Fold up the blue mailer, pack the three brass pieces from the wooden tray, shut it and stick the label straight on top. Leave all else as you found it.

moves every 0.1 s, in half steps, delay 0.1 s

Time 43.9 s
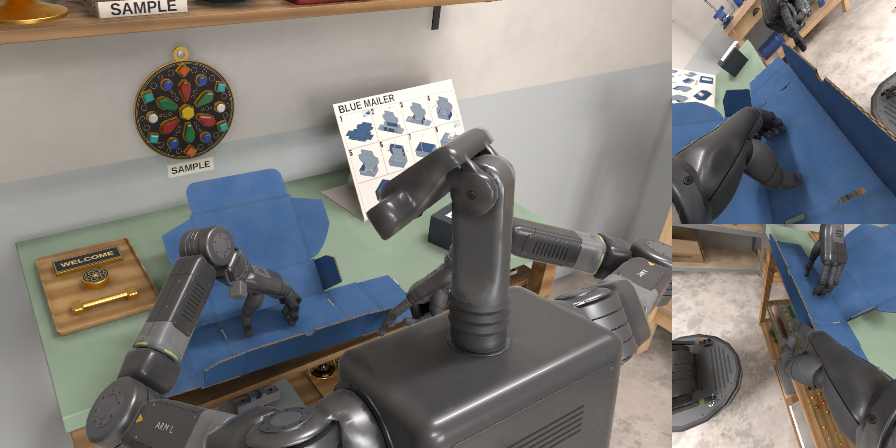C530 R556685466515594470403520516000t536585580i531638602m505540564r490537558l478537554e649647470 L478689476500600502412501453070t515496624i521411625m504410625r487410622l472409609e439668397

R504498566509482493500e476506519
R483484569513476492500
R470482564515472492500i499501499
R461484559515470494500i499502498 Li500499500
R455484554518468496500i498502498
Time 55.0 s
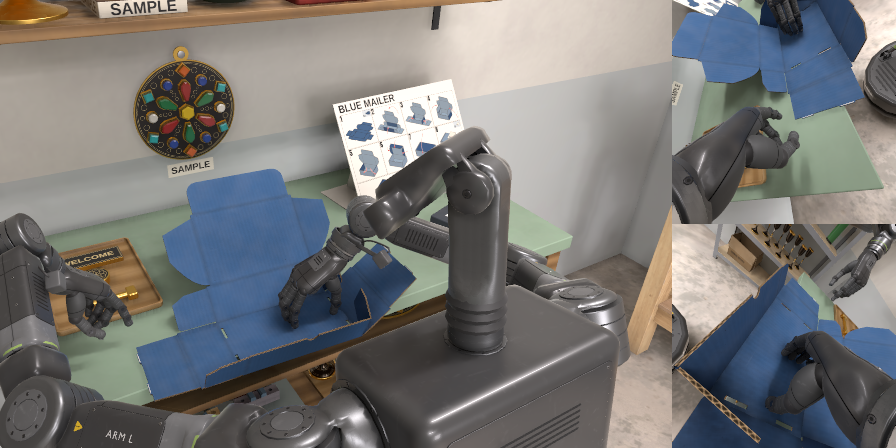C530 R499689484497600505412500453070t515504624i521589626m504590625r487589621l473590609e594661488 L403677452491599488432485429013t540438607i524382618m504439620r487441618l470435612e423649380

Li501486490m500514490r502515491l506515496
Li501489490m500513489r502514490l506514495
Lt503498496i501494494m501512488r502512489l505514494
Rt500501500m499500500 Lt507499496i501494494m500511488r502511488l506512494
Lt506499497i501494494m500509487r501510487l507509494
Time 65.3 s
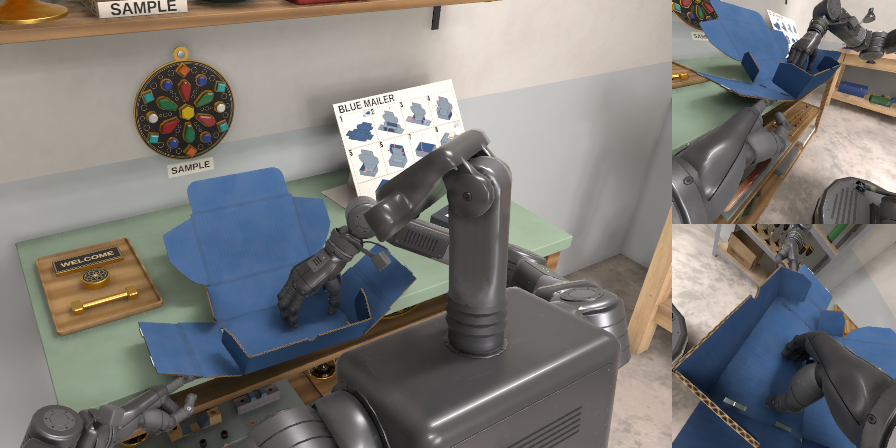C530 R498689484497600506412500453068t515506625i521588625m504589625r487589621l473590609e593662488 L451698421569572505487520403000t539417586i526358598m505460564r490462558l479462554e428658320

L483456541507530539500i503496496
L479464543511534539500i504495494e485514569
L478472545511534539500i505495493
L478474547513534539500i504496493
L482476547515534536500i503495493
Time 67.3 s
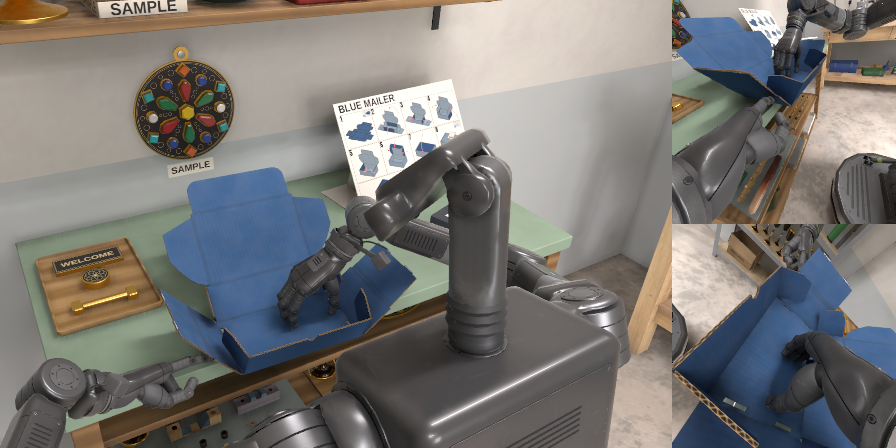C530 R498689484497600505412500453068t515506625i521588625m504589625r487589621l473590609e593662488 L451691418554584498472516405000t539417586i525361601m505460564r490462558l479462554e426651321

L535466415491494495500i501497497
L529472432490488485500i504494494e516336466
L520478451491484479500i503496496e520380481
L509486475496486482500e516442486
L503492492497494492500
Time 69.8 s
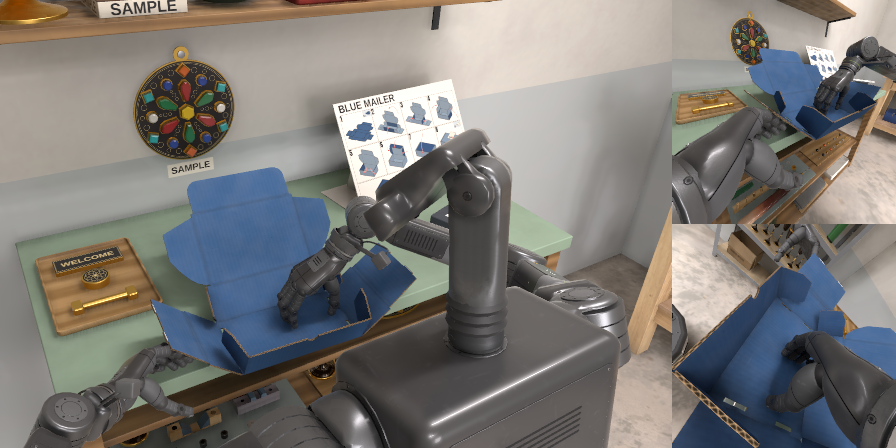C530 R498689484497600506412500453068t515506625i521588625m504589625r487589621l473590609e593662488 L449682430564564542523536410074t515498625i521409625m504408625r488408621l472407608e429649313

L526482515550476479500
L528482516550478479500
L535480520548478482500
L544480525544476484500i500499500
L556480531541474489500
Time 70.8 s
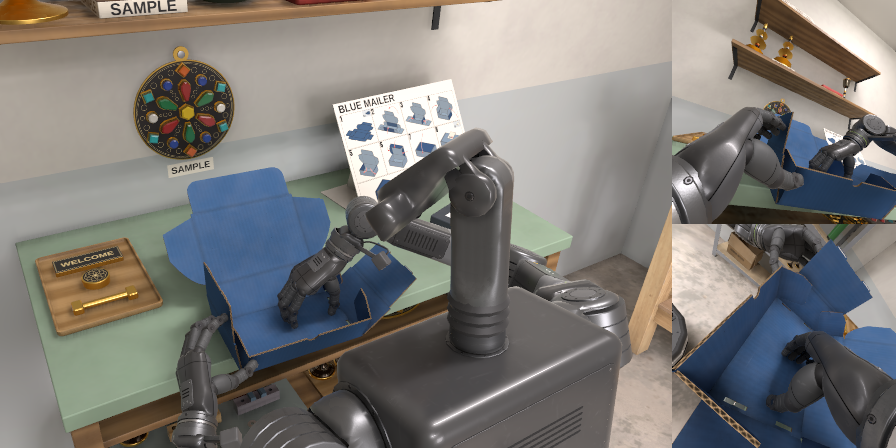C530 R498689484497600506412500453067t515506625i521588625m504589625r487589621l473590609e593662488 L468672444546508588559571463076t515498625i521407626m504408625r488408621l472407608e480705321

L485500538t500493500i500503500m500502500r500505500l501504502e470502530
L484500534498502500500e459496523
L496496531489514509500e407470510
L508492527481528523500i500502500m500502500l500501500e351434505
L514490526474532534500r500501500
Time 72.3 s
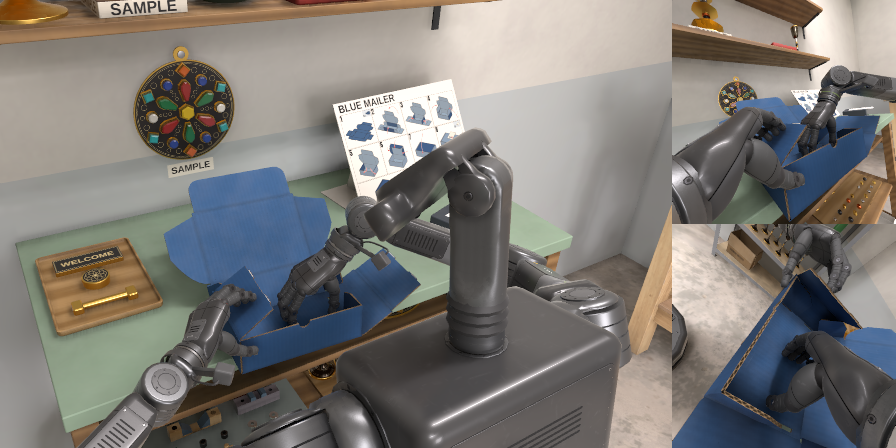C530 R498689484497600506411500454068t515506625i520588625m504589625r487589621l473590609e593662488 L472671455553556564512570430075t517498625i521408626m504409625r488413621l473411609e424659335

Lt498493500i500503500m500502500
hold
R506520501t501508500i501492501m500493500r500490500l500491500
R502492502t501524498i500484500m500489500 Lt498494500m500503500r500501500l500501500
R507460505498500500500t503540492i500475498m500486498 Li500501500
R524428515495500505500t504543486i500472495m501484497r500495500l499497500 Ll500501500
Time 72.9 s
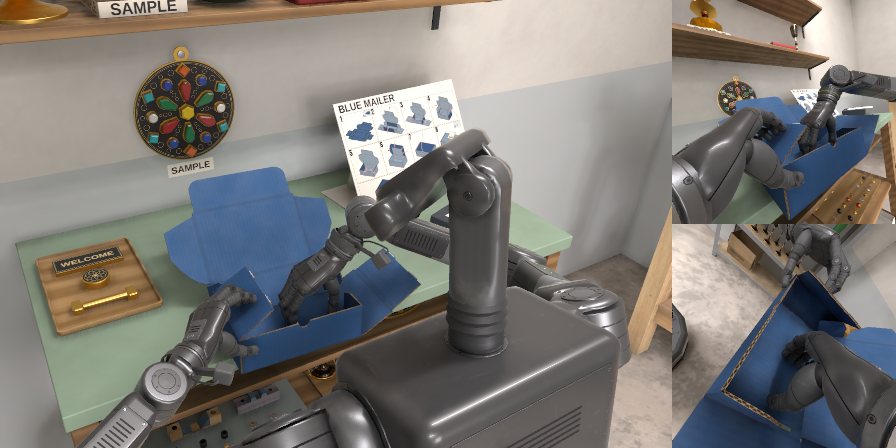C530 R498688484498600505412501453055t515514625i520584625m504583625r487582621l473582610e593661488 L472671455553556564512570429071t517496625i521411626m504409625r488414621l473412609e424659335

R548408526489502511500t503532486i500478494m501483497r500495500l500496500 Lt499498500m500504500r500501500l500501500
R563418532486502514500t498476506i501511502m500501502 Lt499499500r500502500l500501500
R545452522489500509500t497468510i501515504l500498500 Lt499500500l500501500
Li501500500
Lt499501500
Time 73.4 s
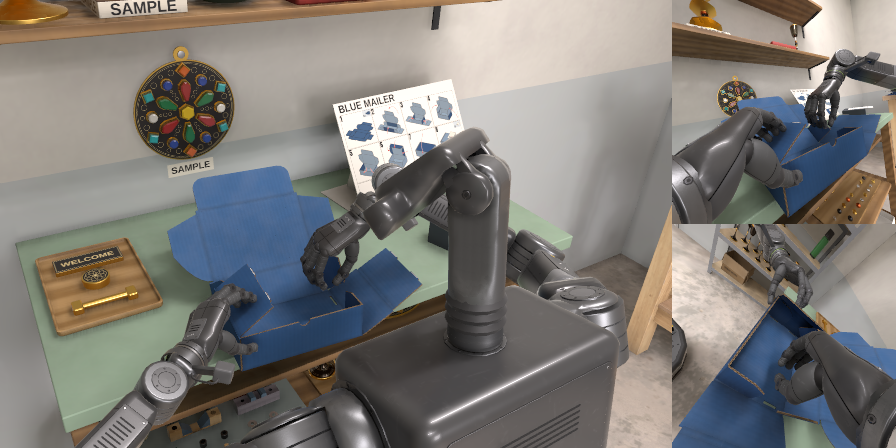C530 R508671489490599497412490454033t515525623i521572625m504573625r487575621l473577609e601656490 L472671455553556564512570429069t516494625i521411626m504410625r488416621l473414609e424659334

R498500498500500500500
hold
Lt499501500i500499500
R511490505498500502500 L502498500500500500500
R526476513495500509500
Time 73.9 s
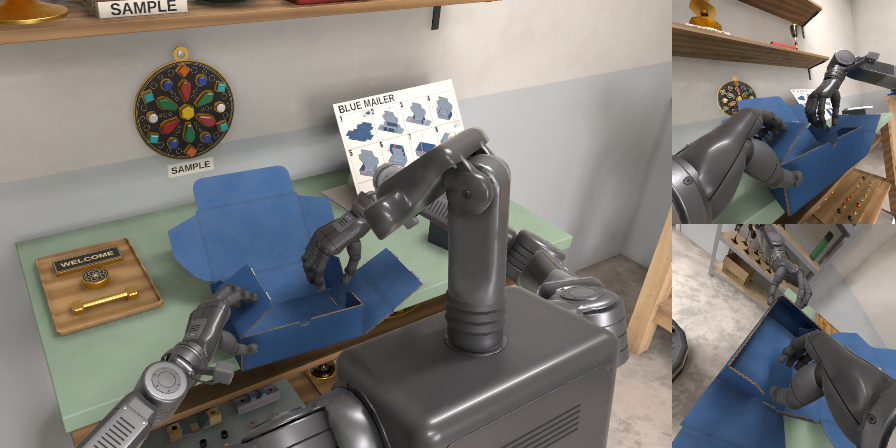C530 R507671489490599497412490454040t515519624i521574626m504574625r487575621l472577609e601656490 L472671455553556564512570429070t516495625i521410626m504410625r488416621l473414609e424659334

R548458530489502522500 Lt499502500m500499501r500492500l500492499
R569446550481506537500 Lt499500500m500502501r499500500l500501500
R577442563474510548500 Lt500501500m500499500r500494500l500495499
R573446565470514550500 Lr500496500
R556458561465520543500 Lt500499500
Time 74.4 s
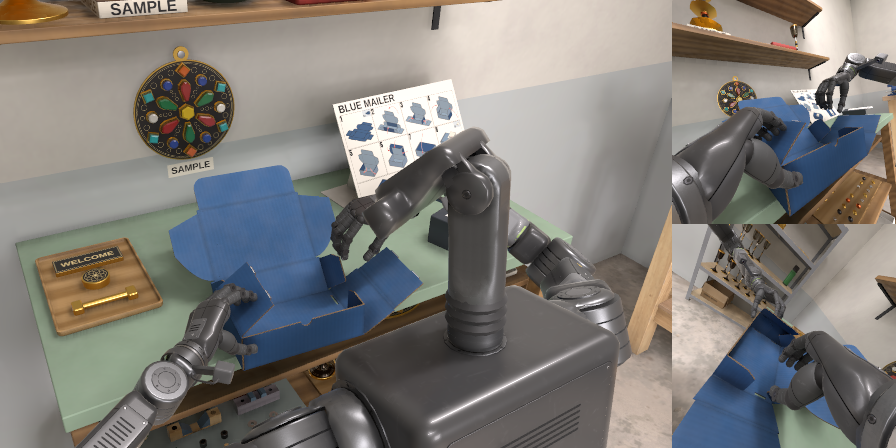C530 R520660499464592484416460462040t515519624i521574626m504574625r487575621l472577609e614659486 L472671455553555564512570430073t515496625i521409626m504408625r487411622l472409608e424660334

R535472556459530525500 Lt500496500i499502500m500505500r500506500l500504501
R517486550453536510500 Lt500495500m500502500r500499500l500499500
R504494544451540498500e521496493 Li500503500m500505500r500506500l500506501
R497500541452540490500 Lt499497500i500502500
R492500535454540486500 Lt499499500i500501500m500504500
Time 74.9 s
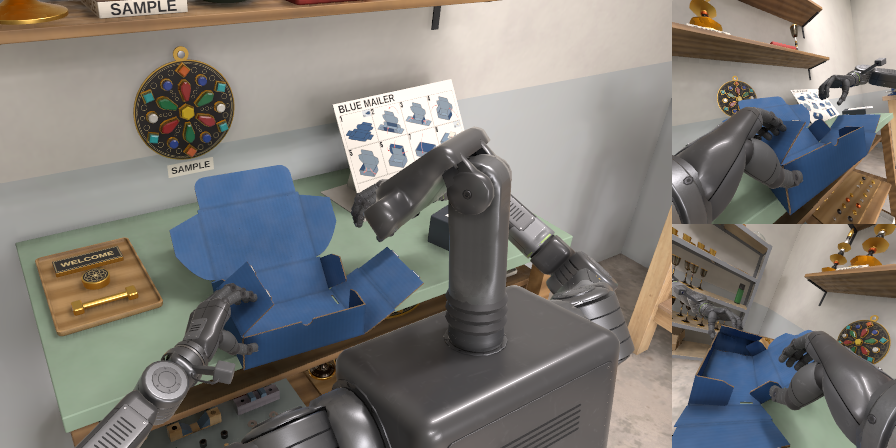C530 R525654513444575466418444510040t515519624i521574626m504574625r487575621l472577609e624662482 L472671455553556564512570429069t516494625i521411625m504410625r487414622l472413609e424660334

R488504534454538484500 Lt499500500
R486506532453538482500
R486506532453538482500
R488506532453540482500 Lt499500500i500499500
R488506530453538482500 Lm500502500
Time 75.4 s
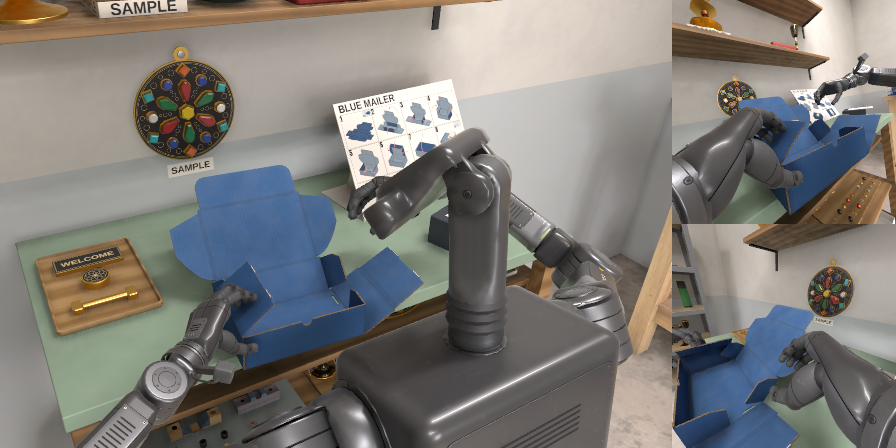C530 R522656521442568455422470555040t515519624i521574626m504574625r487575621l472577609e625658483 L472671455553556564512570429070t516495625i521410625m504410625r487416622l472414609e424660335

R488506530453538482500
R488506530451538480500 Lt499500500
R488506530453538480500e488470514
R488506530453538482500
R488506530453540482500
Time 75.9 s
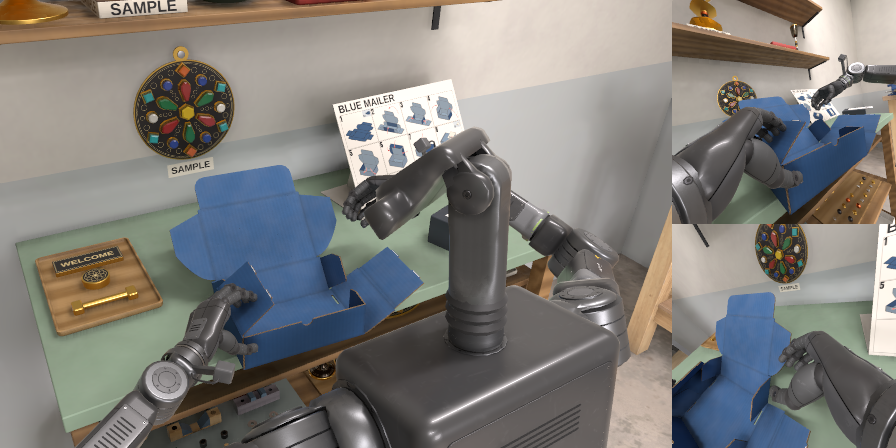C530 R519657528437559449441506580040t515519624i521574626m504574625r487575621l472577609e623653486 L472671455553556564512570429070t516495625i521410625m504410625r487416622l472414609e424660334

R488506530453540482500
R488504530453538482500
R488506530453538482500
R490506530453538480500
R491506525457534481500
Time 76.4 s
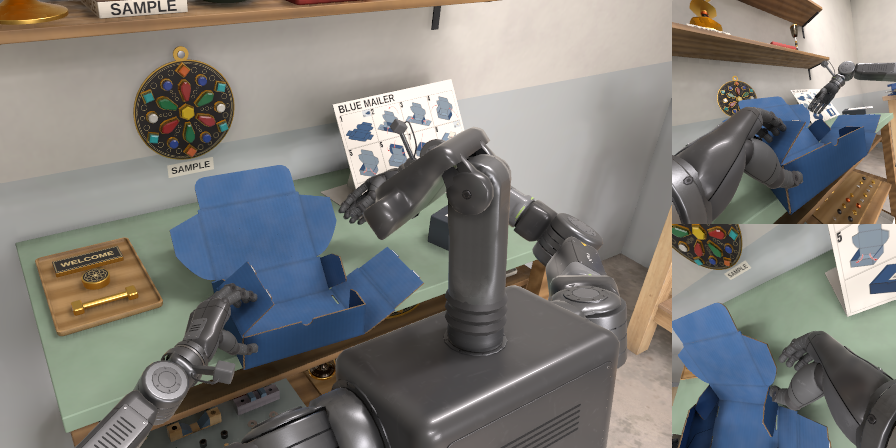C530 R515659537428548450477551583040t515519624i521574626m504574625r487575621l472577609e613646490 L472671455553556564512570429070t516495625i521410625m504410625r487416622l472414609e424659335

R492502519466528486500
R494502513477518491500
hold
R500500500498502498500
R502498498
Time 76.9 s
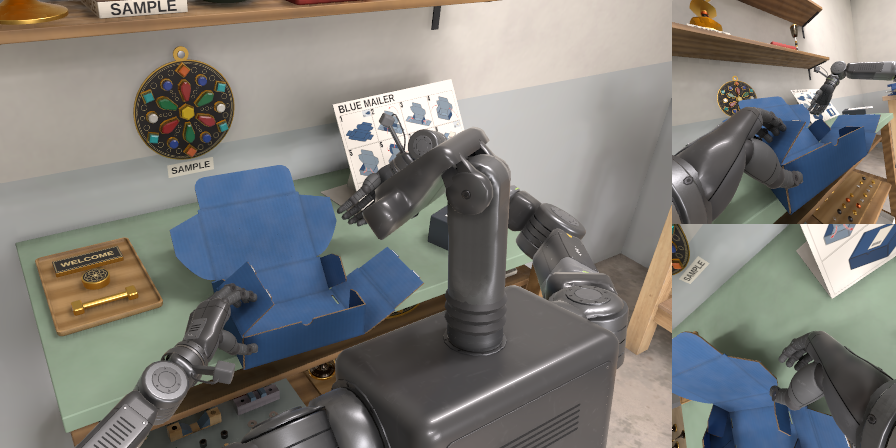C530 R513660540425545452492566574040t515519624i521574626m504574625r487575621l472577609e608643492 L472671455553556564512570429070t516495625i521410625m504410625r487416622l472414609e424659334

hold
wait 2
R504496498
R505496495
hold
hold
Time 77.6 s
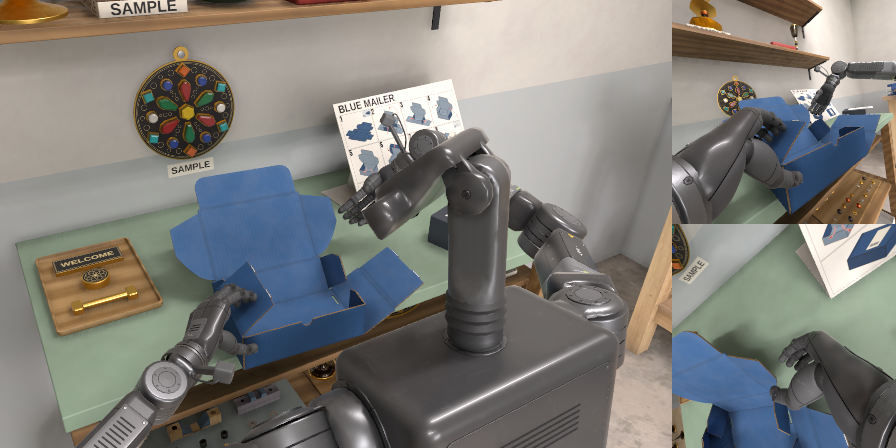C530 R514659539425545452492566575040t515519624i521574626m504574625r487575621l472577609e609643492 L472671455553556564512570429070t516495625i521410625m504410625r487416622l472414609e424659334

hold
R475504495498504500500t500504500i500495500m500496500r500497500l500497500
R448510491498506500500t500506500i500494500m500495500r500496500l500495500
R427514483i500494500m500495500r500495500e454500506
R429510479t500504500i500494500m500495500r500496500l500495500
R451500476506500503500t500503500i500494500m500495500r500496500l500495500
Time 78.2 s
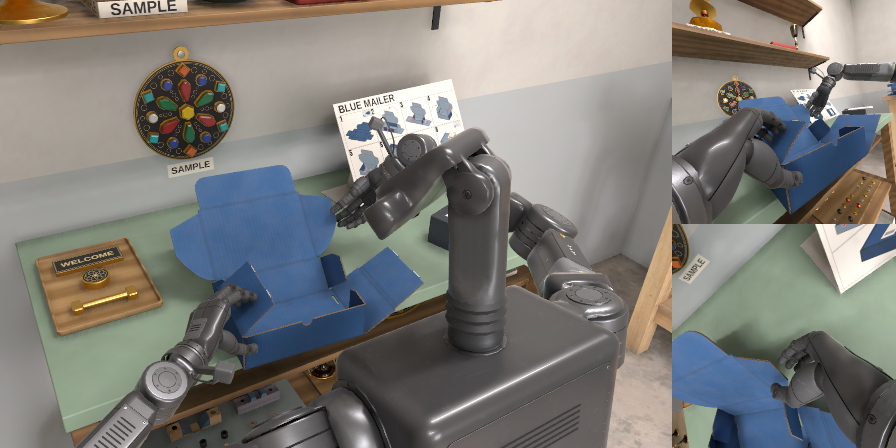C530 R504662537424545454494567574028t515525624i521568626m504569625r487571621l472572609e601644493 L472671455553556564512570429071t516495625i521410625m504410625r487416622l472414609e424659334

R477494477511500507500t500503500i500494500m500495500r500496500l500495500
R501486476517498510500t500504500i500494500m500495500r500496500l500495500
R511482474518498512500t500504500i500494500m500495500r500496500l500495500
R513480474520498512500t500504500i500493500m500495500r500496500l500494500
R513482476520498512500t500504500i500493499m500495500r500496500l500494500
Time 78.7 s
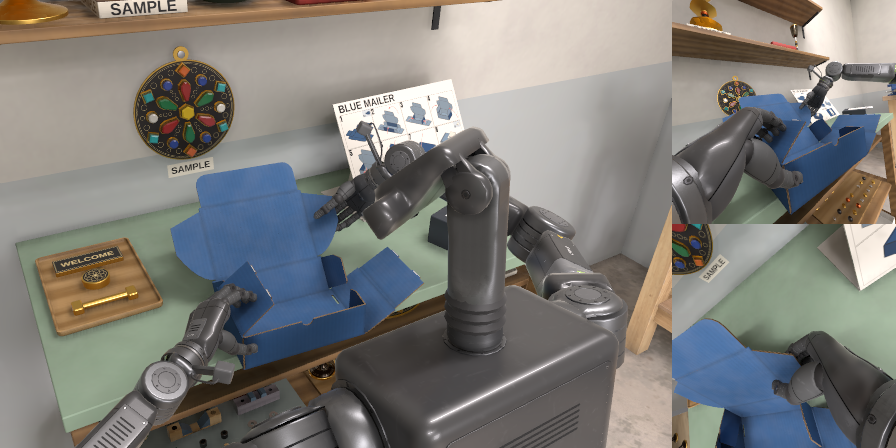C530 R500660532421545458489557581015t515530624i521558626m504561625r487564621l472564609e607646491 L472671455553556564512570429071t515495625i521410625m504410625r487416622l472414609e424659334

R513480476520498512500t500504500i500493499m500495500r500496500l501494500
R515484474518498512500t500504500i500499500m500495500r500496500l501494500
R515486472520498512500t500504500m500495500r500496500l500494500
R515488472519496510500t500504500m500495500r500496500
R515488472519496510500t500505500r500496500
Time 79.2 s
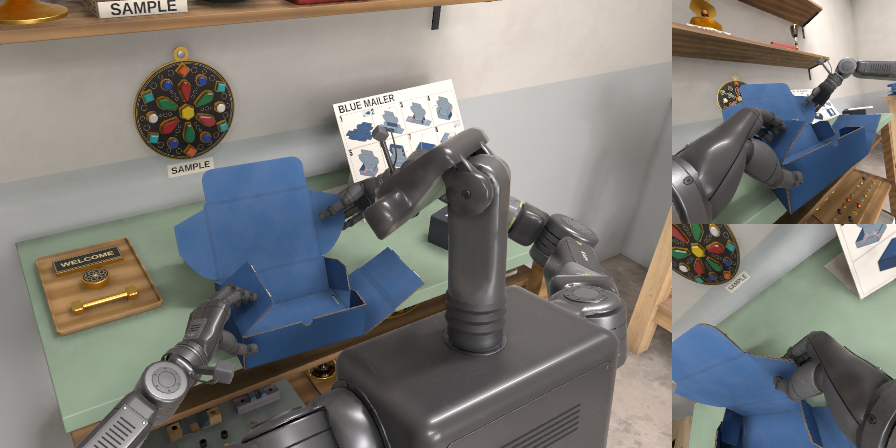C530 R503656526417543464483541590003t515536624i521554626m504553626r487558621l472554610e617648489 L472671455553556564512570429071t515495625i521410625m504410625r487416622l472414609e424660334

R513488474518498512500t500505500m500500499r500496500
R513488472520498512500t500507497i499494498m500497498r500492500l500496500
R515488472520498512500t501514494i499490496m500494497r500492500e533498488
R515490472519498510500t502521491i499486495m501491496r501496499
R515494472519496510500t503521491i499488495r501496498
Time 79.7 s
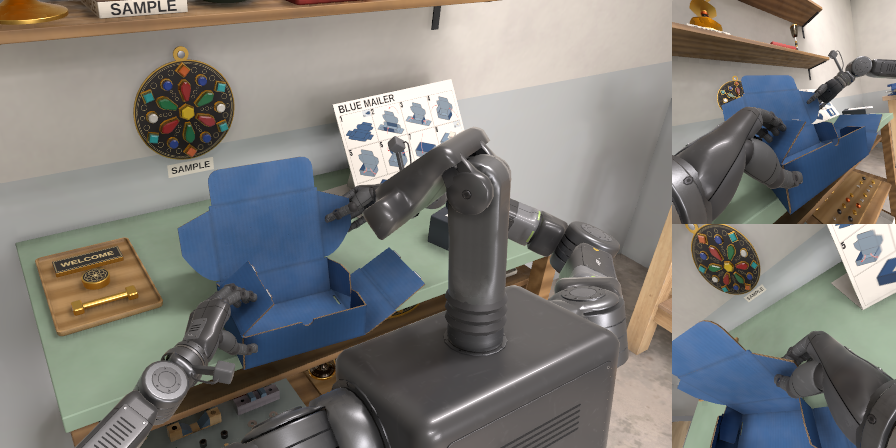C530 R505654520414542469479526594000t515538624i521552625m504552625r487551622l472550610e624649486 L472671455553556564512570429071t515495625i521410625m504410625r487416622l472414609e424660334

R514496470519496510500t503522491
R515496472520498512500r500498499
R514496470518498512500
R512496470517496510500t502521491m500494497
R511496474515498508500
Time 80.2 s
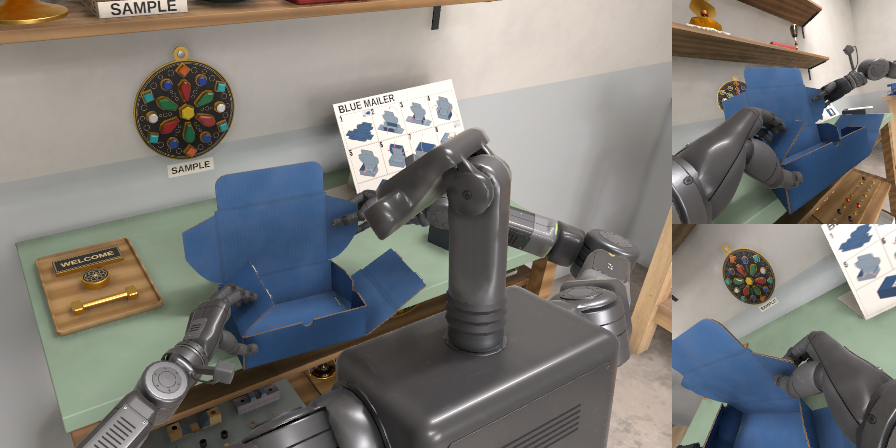C530 R509653513411538474475506597000t516539624i521552625m505551625r487550622l472549609e633651481 L472671455553556564512570429071t515495625i521410625m504410625r487416622l472414609e424660335

R508496481511498507500
R504498487506498503500
hold
hold
hold
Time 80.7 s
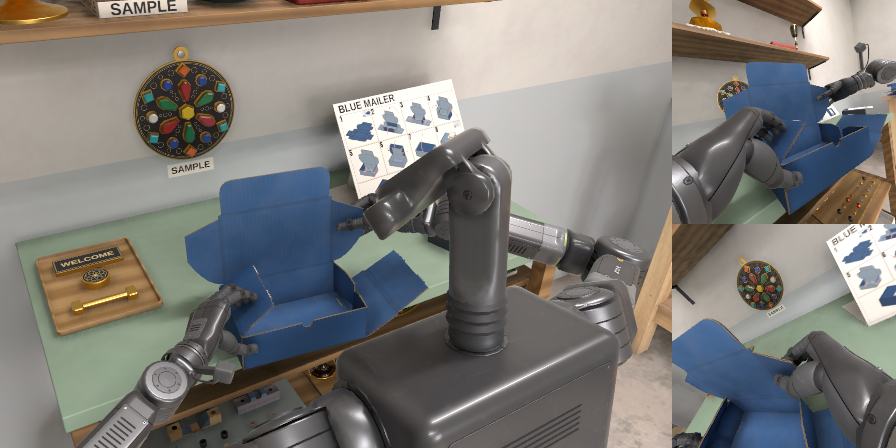C530 R511652510410537476474498596000t516539624i521552625m504551625r487550622l472549609e635652480 L472671455553556564512570429070t515495625i521410625m504411625r487416622l472414609e424660335

L507500505495504507500t500496500i500502500m500503500
L507500511489508511500t500491500i500505500m500504500
L506498515488508514500
L506500515486508514500t500493500i500502500r500501500
Rr501497499 L507500511486508514500t500496500i500499500
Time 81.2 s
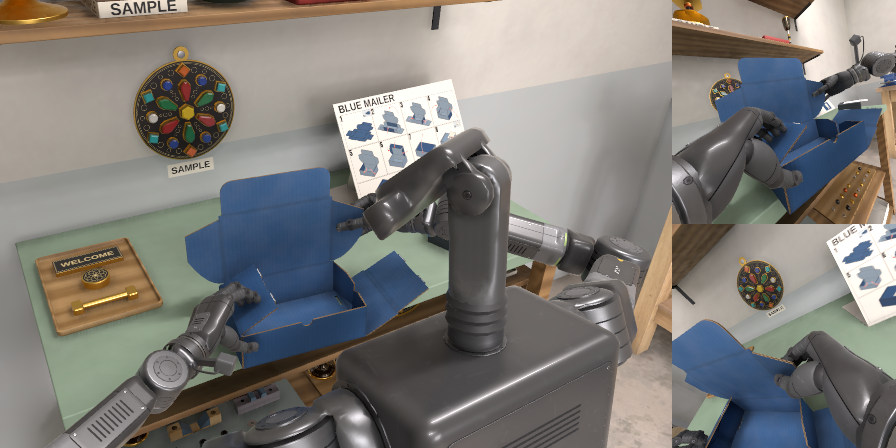C530 R511652511410537476474498596000t515539624i521552625m504552625r487551622l472549609e635652480 L473672457551563558505566425065t516493625i521414625m504412625r487416622l472414609e419646341

L505502509484508514500t499498500i500498500m500501500
L505504509482508514500t499499500i500498500
L507506509478510515500t499500500i500498500
L505508509473510512500t499500500m500499500
L503508510469514506500
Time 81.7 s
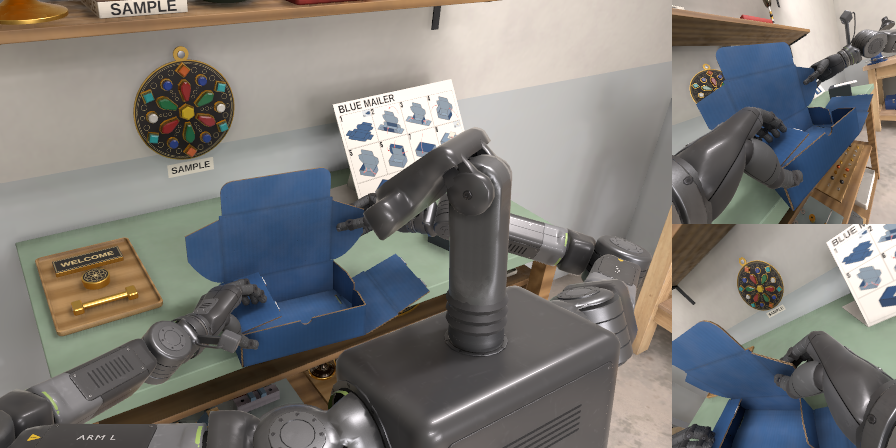C530 R511652510410537476474497596000t515539624i521552625m504552625r488550622l472549609e635652480 L474673459547577544492553416067t516494625i521412625m504414625r488416621l472414609e417625352

L501508508470514500500t499500500
L501506504482510498500
hold
Li500499500r500501500
hold
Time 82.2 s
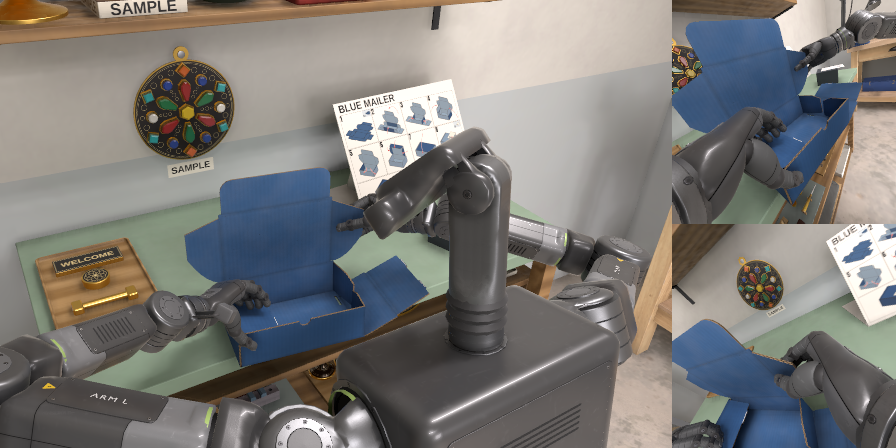C530 R511652510410537476473498596000t516539624i521552625m504551625r488550622l472549609e635652480 L474675460549583528485539409068t516495625i521411625m504413625r488415622l472414609e418619358

Lr499500500
hold
L500498500498502502500t499500500i500499500m500499500r500499500l500499500
L492498503495504505500t499505500i500495500m500494500r500494501l500494499e501494506
Rr500496498 L490498503493506507500t499509500i500491500m500489501r500491500l500488496e504488514
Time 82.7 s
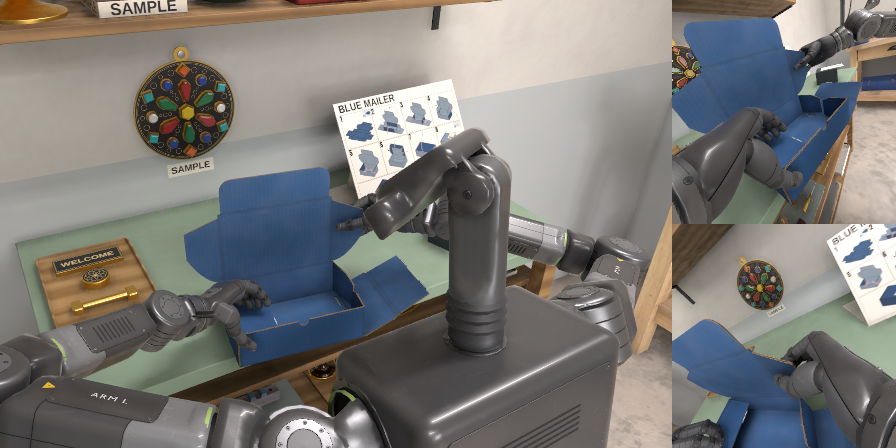C530 R511652510410537476473498596000t516539624i521552625m504551625r488550622l472549609e635652480 L474675460548584526483537409072t516497625i521409626m504411625r488413622l472412609e418618358

L494498501491504509500t499509500i500492500m500489501r500487500e503482510
L497498494493504511500t500506500i500495500m500493500r500489499l500493497
Rm500495498 L497500492494506513500r500492499
L495496493496512515500r499495500l500498499
L493498493496516515500r499498500
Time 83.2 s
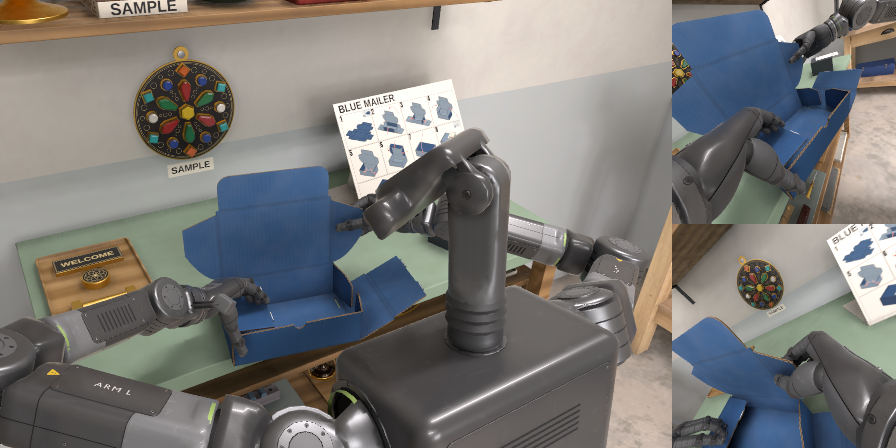C530 R511652510410537476473498596000t516539624i521552625m504551625r487549621l472549609e635652480 L472675459540590518475530408092t515507625i521400626m504400625r488397621l472401605e419614360

R500498498 L493498495498514512500r499500500e501506506
Lr500503500l500497499
L500500498498502502500t500492502i500504501m500503501l500500501
Lt500485503i500508502m500505501r500508501l500505502
Lt500481503i500509502m500506501
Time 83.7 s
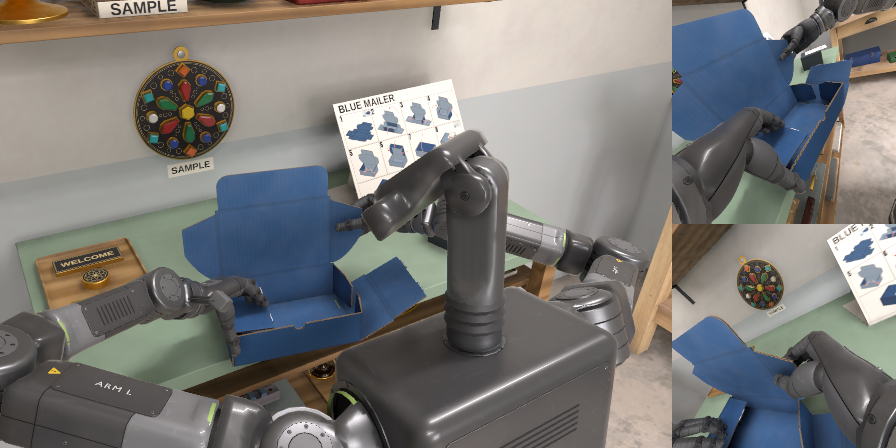C530 R510652510410537476473498596000t516539624i521552625m504551625r487549621l472549609e635652480 L471675459536592515467527410089t516504625i521402626m504399626r487398621l472399604e419614361

Lt500482502i500507501m500505500
hold
L498500500503510506500t500480499i499509500m500505499
L492502503508522513500t500479499i499509501m500505500
L491502505512526515500t500481496i500509499m500506499r500504500l499498499
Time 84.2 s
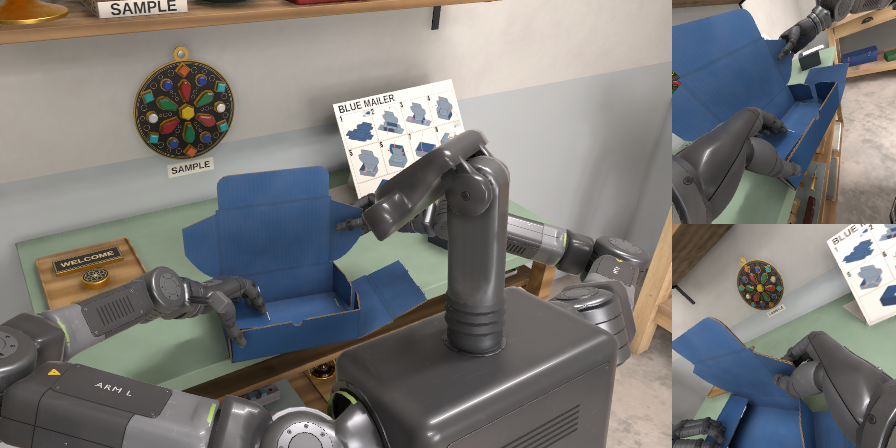C530 R511652510410537476473498596000t516539624i521552625m504551625r487549621l472549609e635652480 L470675459534593514460528413051t517479628i520417628m504407625r487404622l473408608e419617361

L493502505513524510500t500487496i500506499m500506500r500504500l499499500
L497502504513520506500t501473487i500526492m500527497r500507500l500502501
L497502504511518505500t501470486i500529492m500531497r500511500l500507501
L499500504510516503500t501477489r500514500l500512501
L499500504510516503500t499489495i500512497m500509499r500516500l500515500
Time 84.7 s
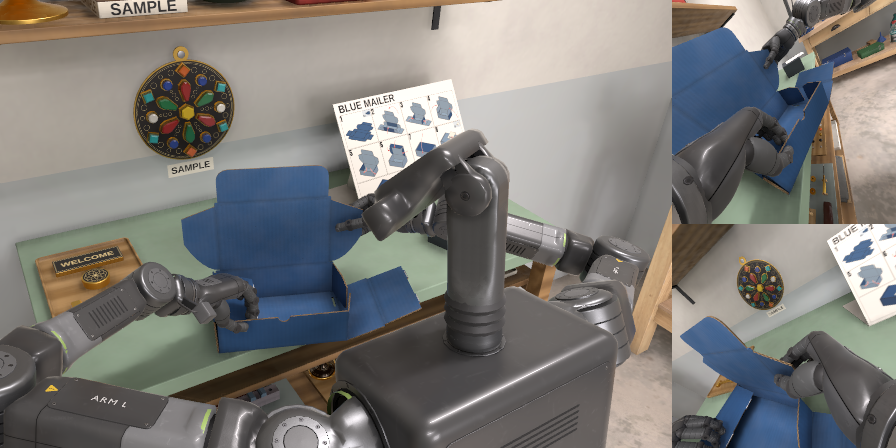C530 R510652510410537476473498596000t516539624i521552625m504551625r487549621l472549609e635652480 L468676461531593518444533424004t521456619i520438624m504436623r487417622l473416610e418624362

L499502504512516502500t497486493i500514495m500501500r500517500l500515499
L497504504512516502500m500499501r500516500l500515500
L497506504510518501500t496484493i500516495m500501501r500513500l500512500
L497508506508522501500t495485493
L497510510506526501500t493485493m500508498r501505498l500504500
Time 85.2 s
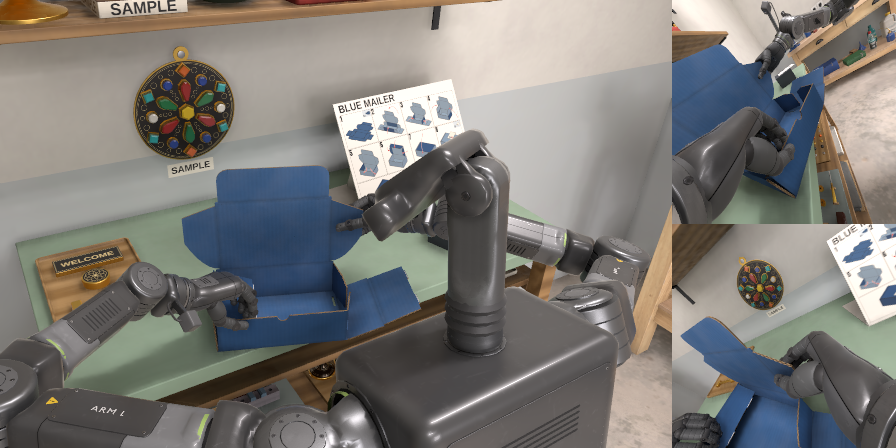C530 R511652510410537476474498596000t516539624i521552625m504551625r487549621l472549609e635652480 L468676462532592523435539435001t523455619i520439624m504438624r487436623l472437609e417629363

L497512510506528501500t492484493i501517494m500508498r501505498l500503500e507534535
L498512512506530501500t495486494i501515495r501505498l500503500e509538537
L495514511506530503500t493492496i501512496m500502499r500501500e511540539
L495516511506528503500t491498499i501509497m500499500
L493516511504526501500t489504502i501505498m500497501
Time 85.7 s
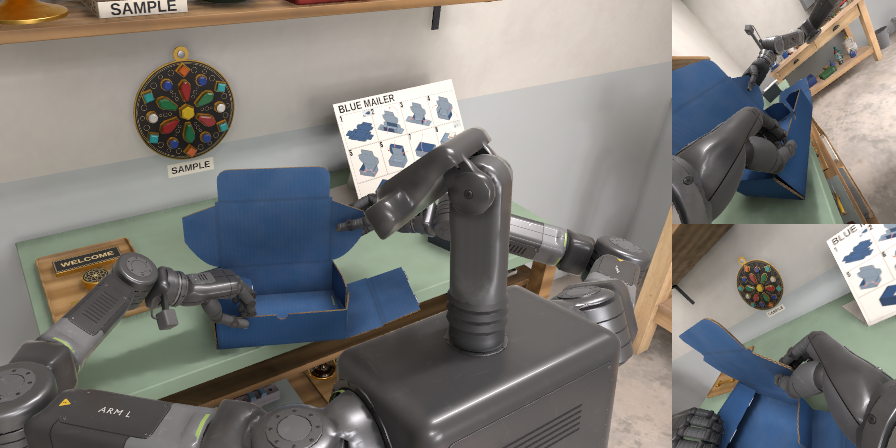C530 R511652510410537476474498596000t516539624i521552625m504551625r487549621l472549609e635652480 L467677464537591520421542455000t528451618i520440624m504444622r488442621l472441609e419637370

L497520510497520510500t488510504i501502500m500496502
L499526508491510525500t487511505i501501500r500499501
L502530504486504534500
L502532502486502534500
L500530500486502532500
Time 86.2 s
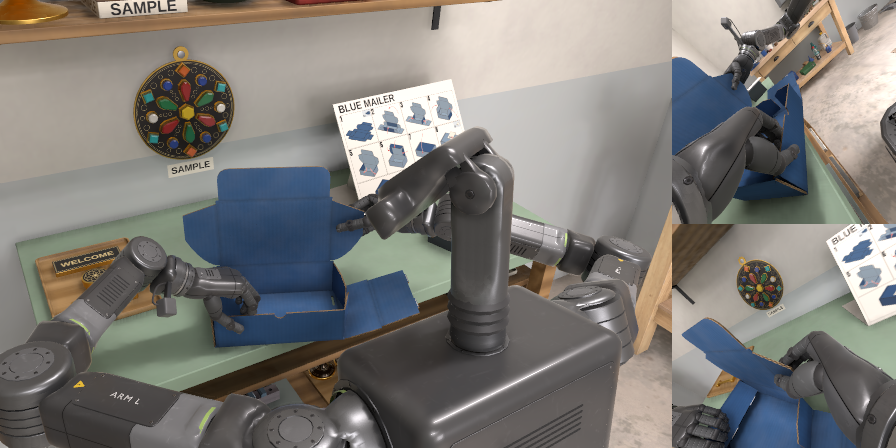C530 R511653510410537476474498596000t515539624i521552625m504551625r487549621l472549609e635652480 L466680466522597511411525462006t528461622i520439625m504440624r488440622l472441609e421634379

L498530500488502530500
L498530498489502526500e509474525
L498528496489502524500t489498499i501504499r500501500l500501500
Rt501521491i499489496 L496528497489504522500
L496528497490504519500
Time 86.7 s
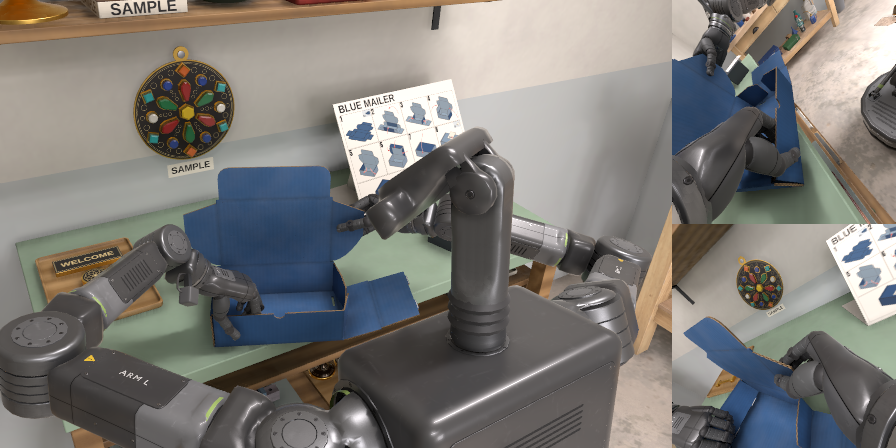C530 R511653510410537476474498596000t515539624i521552625m504551625r487549621l472549609e635652480 L465683466502600503408503460009t527463622i520438625m504440624r488440622l472442609e423627384

L493528495492504517500
L493524493492504513500
L491522491493504509500
L489522491
hold
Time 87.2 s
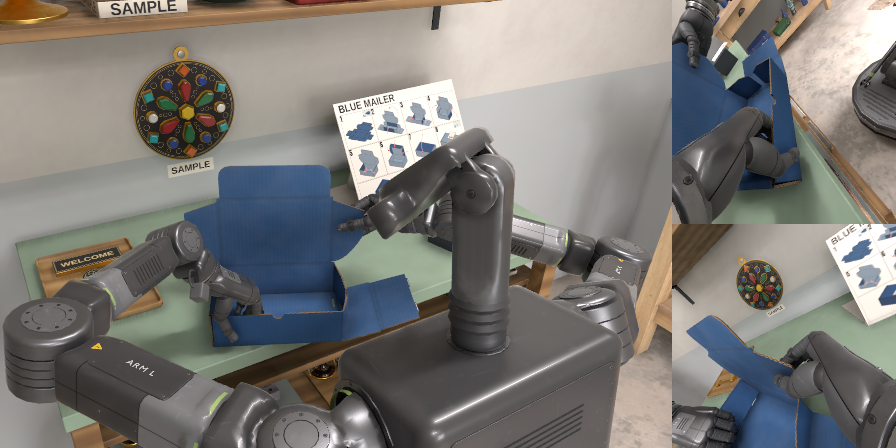C530 R511653510410537476473498596000t515539624i521552626m504551625r487548621l472549609e635652480 L464685466493600501409494460010t526464622i520438625m504440624r488440622l472442609e424625385

L493520491
L493520491
hold
L493518493
hold
hold
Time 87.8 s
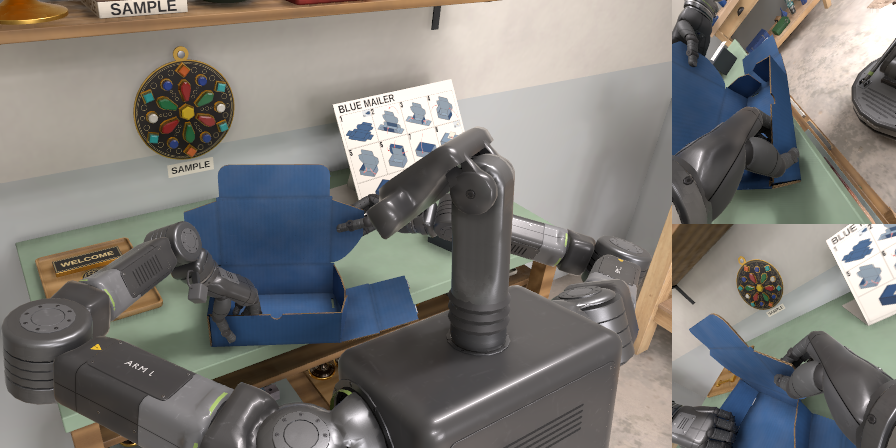C530 R511652510410537476473498596000t515539624i521552626m504551625r487548621l472549609e635652480 L464685466493600500409494460010t526464622i520438625m504440624r488440622l472442609e424625385

L495518493
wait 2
L493518493498504496500t490498500r500502499
L493518491501504490500
L491516491504504485500
Rt501522491i499488495m500497499r501499500 L493516491504504483500r500501500
L493514493502504486500
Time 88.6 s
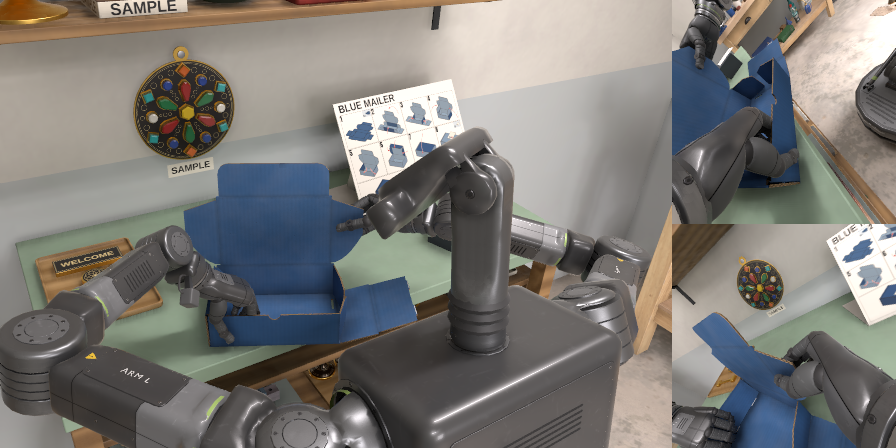C530 R511652510410537476473498596000t516539624i521552626m504551625r488548621l472549609e635652480 L463685465502600504408503460010t525465623i520439624m504440624r488441621l472442609e422629382

L495512493500504488500
hold
L497512494499504496500
hold
hold
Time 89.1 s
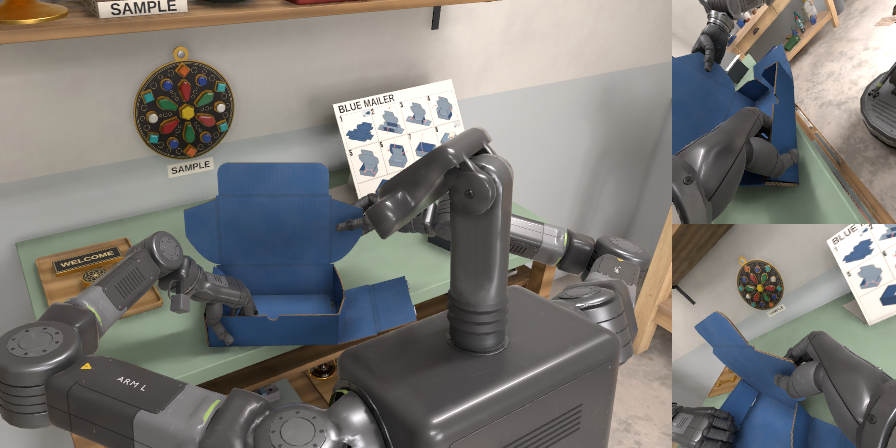C530 R511652510410537476473498596000t516539624i521552626m504551625r488548621l472549609e635652480 L463686465507600506409508460010t525465623i520440624m504440624r488441622l472442609e422631381

hold
R491500507500492500500 L503508494500496500500
R484498516500484500500 L509506491500488502500e496490488
R479496523500480500500 L515502490502482500500e494486483
R479494521500480500500 L519500488502482500500
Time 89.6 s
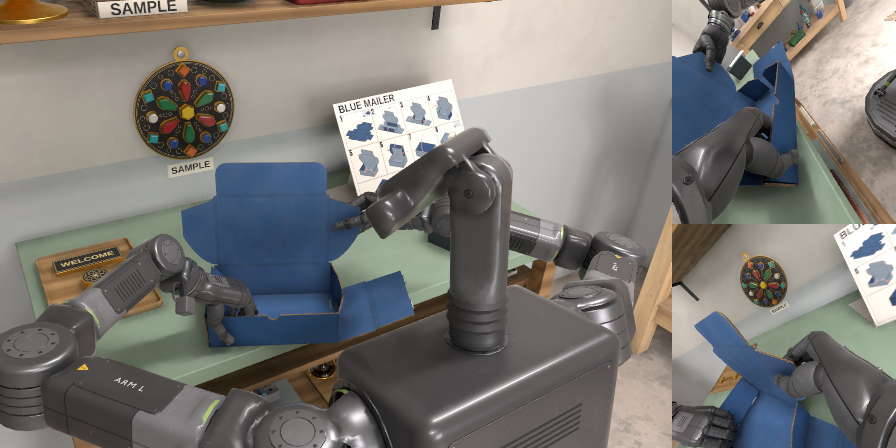C530 R508652513412537468465498594000t516539624i521552626m504551625r488548621l472549609e633649482 L464685465505600507412508453010t524466623i520440624m504440624r488441622l472442609e421629378

R479498521500480500500 L519500488500482500500
R477496521500478500500 L519500488500482502500
R477498521500478500500 L521502489500480500500
R474496519502478500500 L521502489500480500500
R474498515502480500500 L519502490498482500500
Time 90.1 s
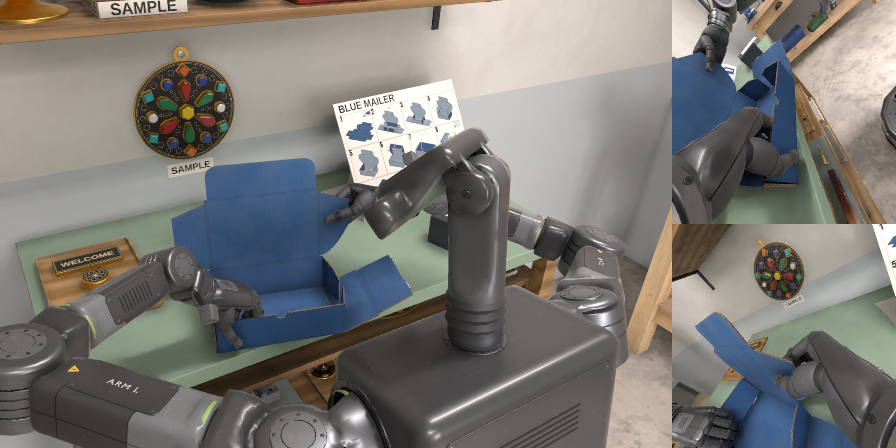C530 R503652518420537453449499586000t516539624i521552626m504551625r488548621l472549609e623651486 L468685463504600509422509438011t524466623i520441624m504440624r488440622l472442609e420626374

R472498516500480500500 L519502490498482500500
R472500516500478500500 L521502489500482500500
R472498514500478500500 L521502491500480500500e504472501
R472498514500480500500 L521502491498480500500
R473498512500480500500 L521502493498482500500
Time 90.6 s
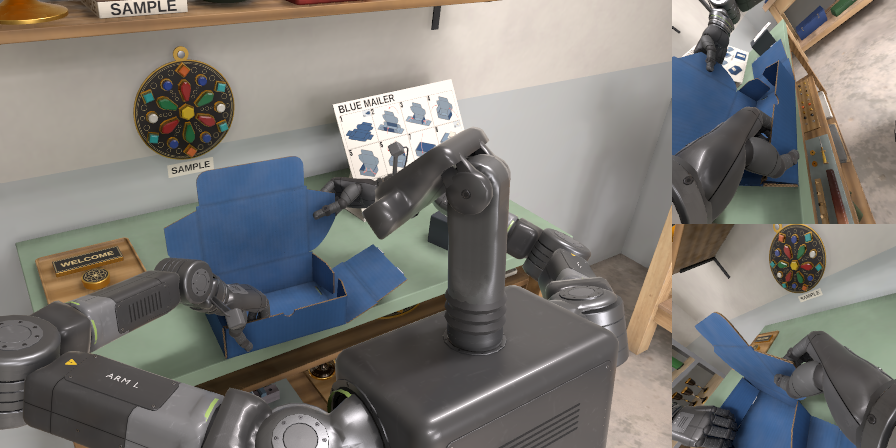C530 R496652522430537439434499575000t516539624i521552626m504551625r488548621l472549609e609655489 L472685462502600509435509424011t524466623i520441624m504440624r488440622l472442609e420619373

R483498506 L515502494
L508500497500498500500
hold
hold
R500500498t501526488i499485493m500495497r500499499 Lt493496499i501501500l500499500
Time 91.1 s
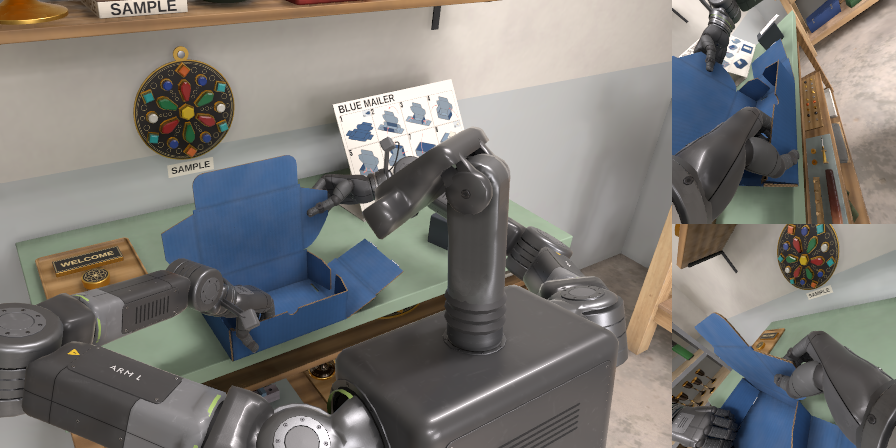C530 R494652523433537436430499572000t516539624i521552626m504551625r488548621l472549609e604655490 L473685461502600510439509421011t524466623i520441624m504440624r488440622l472442609e421618373

Rt504538478i498478489m501491495r500497498 L504502498t492505501i501493502m500492502r499493501l499491502
Rt505540475i497477488 Lt491523503i501477503m500481503r500481502l498475502
Rt504542474m501490495 Lt491534501i501466501m500469501r499468500l499468498
Rt504541475i497475487 Lt493532499i501471499r500474499l501475495
Rm501489494 Lt496523496i501482497m500484498r501484498l500488496
